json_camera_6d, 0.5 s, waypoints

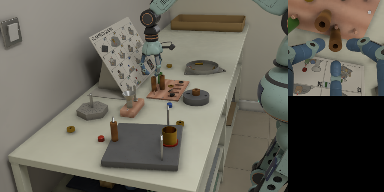R 45 -112 1554, 7 91 41, -58 37 -72, 37, tips 0 -27 147, 23 13 146, -23 13 147. Base. Camera 647, -5 -91 -41
{"arm": {"position": [0.045, -0.112, 1.554], "rotation": [0.809, 0.191, -0.555, -0.583, 0.368, -0.724], "gripper": 0.037, "thumb": [0.000, -0.027, 0.147], "index": [0.023, 0.013, 0.146], "middle": [-0.023, 0.013, 0.147]}, "base": [0.000, 0.000, 0.000]}

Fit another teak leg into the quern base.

{"arm": {"position": [0.044, -0.080, 1.569], "rotation": [0.809, 0.186, -0.558, -0.584, 0.367, -0.724], "gripper": 0.037, "thumb": [0.000, -0.027, 0.147], "index": [0.023, 0.013, 0.146], "middle": [-0.024, 0.013, 0.147]}, "base": [0.000, 0.000, 0.000]}
